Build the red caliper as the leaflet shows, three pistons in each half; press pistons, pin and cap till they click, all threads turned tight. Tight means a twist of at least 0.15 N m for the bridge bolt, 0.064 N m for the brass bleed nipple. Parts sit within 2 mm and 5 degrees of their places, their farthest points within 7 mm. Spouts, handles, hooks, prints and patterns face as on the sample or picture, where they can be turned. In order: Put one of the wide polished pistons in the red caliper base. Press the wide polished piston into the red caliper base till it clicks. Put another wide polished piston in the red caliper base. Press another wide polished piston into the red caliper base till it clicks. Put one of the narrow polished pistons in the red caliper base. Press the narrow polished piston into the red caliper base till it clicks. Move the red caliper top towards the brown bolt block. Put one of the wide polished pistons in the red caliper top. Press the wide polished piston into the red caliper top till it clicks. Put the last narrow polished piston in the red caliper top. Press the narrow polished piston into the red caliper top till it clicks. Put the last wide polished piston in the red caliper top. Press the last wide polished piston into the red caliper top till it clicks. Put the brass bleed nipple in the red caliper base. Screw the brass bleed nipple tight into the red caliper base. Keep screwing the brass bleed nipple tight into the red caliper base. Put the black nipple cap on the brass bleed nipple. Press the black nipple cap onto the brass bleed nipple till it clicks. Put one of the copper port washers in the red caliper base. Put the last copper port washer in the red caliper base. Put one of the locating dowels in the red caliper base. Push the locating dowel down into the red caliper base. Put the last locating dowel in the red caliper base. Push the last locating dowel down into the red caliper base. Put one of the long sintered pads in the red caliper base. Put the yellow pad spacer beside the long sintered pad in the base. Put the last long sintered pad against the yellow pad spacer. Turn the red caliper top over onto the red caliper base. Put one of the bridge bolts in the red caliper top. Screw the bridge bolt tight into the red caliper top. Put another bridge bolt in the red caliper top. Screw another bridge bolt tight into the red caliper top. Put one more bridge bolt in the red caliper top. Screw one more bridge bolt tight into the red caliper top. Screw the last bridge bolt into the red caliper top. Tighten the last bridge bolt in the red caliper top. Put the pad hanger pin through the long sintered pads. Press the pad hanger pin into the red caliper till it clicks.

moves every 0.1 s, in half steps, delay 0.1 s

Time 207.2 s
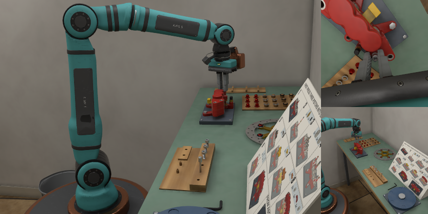C519 R560607592500600500428500570016

R508498512
R500498506
hold
hold
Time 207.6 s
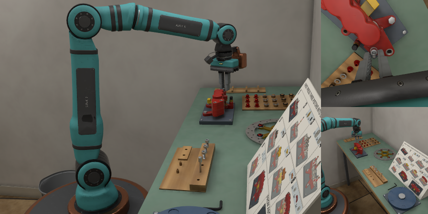C519 R561608594500600500429500570015

hold
R496496501
R493496501
R482498495
R473498487
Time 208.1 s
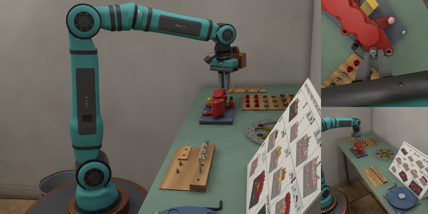C519 R561607594500600500428500570015

R479498481
R492496483
R513496496
R524496508
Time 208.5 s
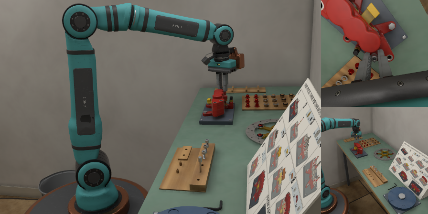C519 R559607591500600500428500570015

R518500516
R503498514
R483498502
R471496489
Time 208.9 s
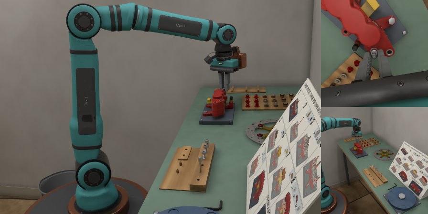C519 R561608594500600500428500570015

R479496481
R493496484
R513498496
R524498508
